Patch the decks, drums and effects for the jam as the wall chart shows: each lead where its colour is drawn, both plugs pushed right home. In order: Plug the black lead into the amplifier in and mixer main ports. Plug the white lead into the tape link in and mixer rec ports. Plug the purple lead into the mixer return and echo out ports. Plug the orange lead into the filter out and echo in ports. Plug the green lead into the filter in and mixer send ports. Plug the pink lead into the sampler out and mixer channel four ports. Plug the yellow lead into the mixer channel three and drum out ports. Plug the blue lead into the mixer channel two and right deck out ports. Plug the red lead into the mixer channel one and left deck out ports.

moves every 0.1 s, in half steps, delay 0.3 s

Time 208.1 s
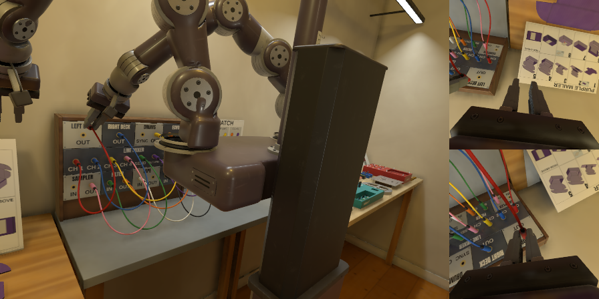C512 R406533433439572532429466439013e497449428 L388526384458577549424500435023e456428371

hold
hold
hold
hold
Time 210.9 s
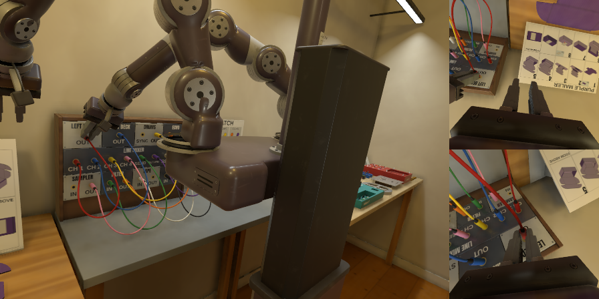C512 R399543442438572531429466438013e489459432 L389526384458576549424500435023e455428371

R487498517
hold
hold
hold
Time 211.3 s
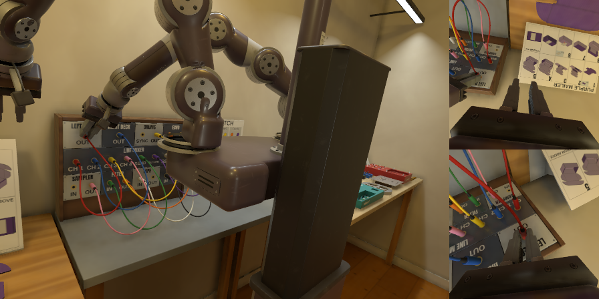C512 R397543445439573531429467438013e488460434 L389526384458576549424500435023e455428371

hold
hold
R493498509
R499498506502502504514
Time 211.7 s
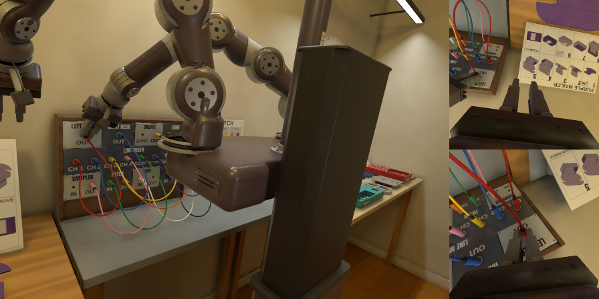C512 R397543445439573531429467438013e488460434 L389526384458576549424500435023e455428371

R502498504502502502509
hold
hold
R506494497
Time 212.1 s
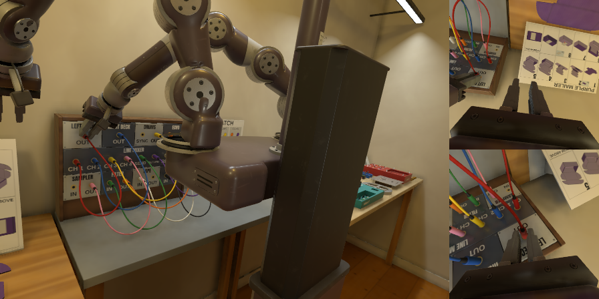C512 R396543445438572531429466438026e488460434 L388526384458577549424500435023e455428371

R520478496504500496500
R539460495509500491500
R558450497511500487500
R576452500513500485500
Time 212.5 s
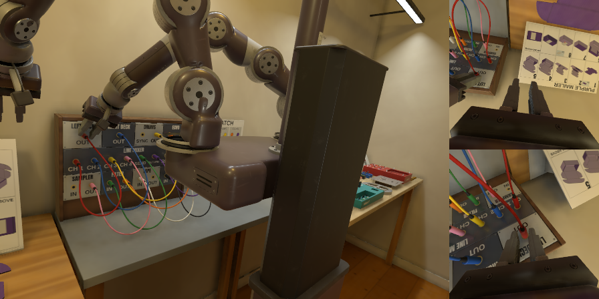C512 R397543445439572532429467438022e488460433 L388526384458577549424500435023e455428371

R590460506515500483500
R595468512515500483500
R595474514514502481500
R589476514514502481500
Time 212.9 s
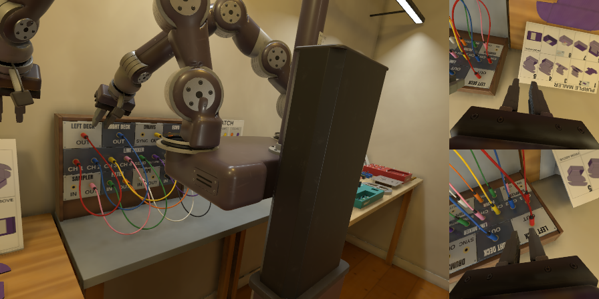C512 R410533444445574538427479435022e496449432 L388526384458577549424500435023e455428371

R575480512511500485500
R557486509509500489500
R534492505507502493500
hold
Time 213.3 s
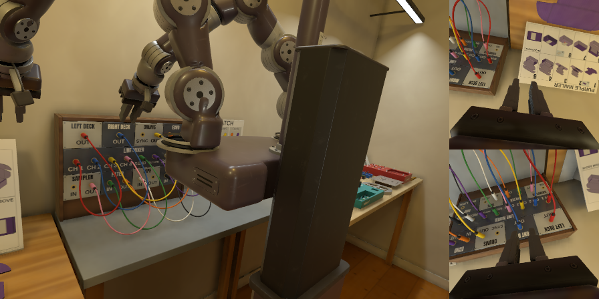C512 R429527446454576545425495434022e507439431 L388526384458577549424500435023e455428371

hold
hold
hold
hold
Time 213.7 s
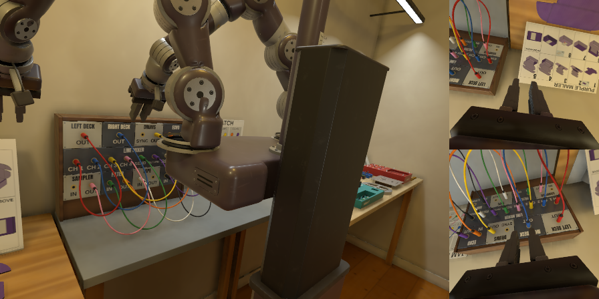C512 R434526447457576548425500434022e511436431 L388526384458577549424500435023e455428371

hold
hold
hold
hold
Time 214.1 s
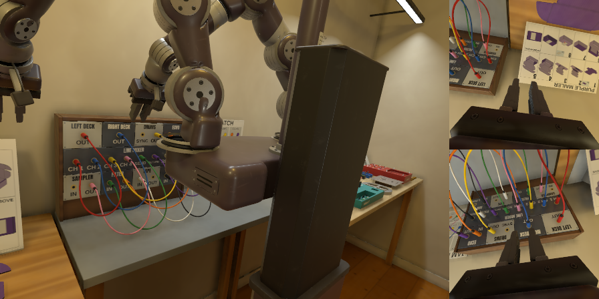C512 R434526447458577549425500434022e511436431 L388526384458577549424500435023e455428371

hold
hold
hold
hold
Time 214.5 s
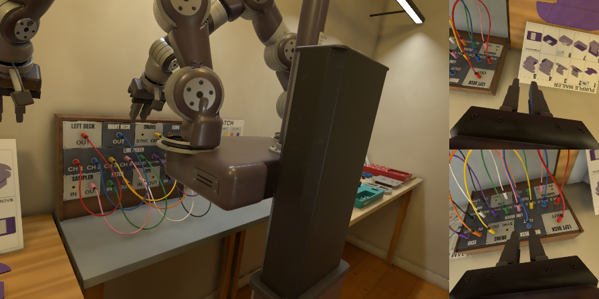C512 R434526447458577549425500434022e511436431 L388526384458577549424500435023e455428371

done
